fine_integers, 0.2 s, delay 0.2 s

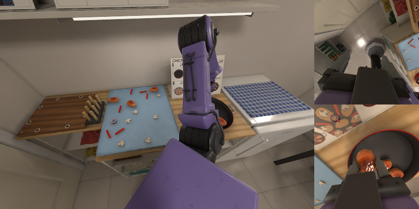R 152 -671 90, 0 1 -100, -88 -48 -1, 50. L 492 319 406, 0 0 -100, 0 -100 0, 94. Base. Head -54 49. Camera 96 -64 611, 39 -54 -75, -81 -58 0
15185,-67102,8967,-26940,15956,23,4967,49226,31946,40551,31412,-2,8,9400,0,0,0,-9479,8491

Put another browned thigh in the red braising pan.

8380,-71954,7175,-24977,19064,-25,4404,49234,31978,40532,31418,-2,12,9400,16,0,-6,-9477,8491
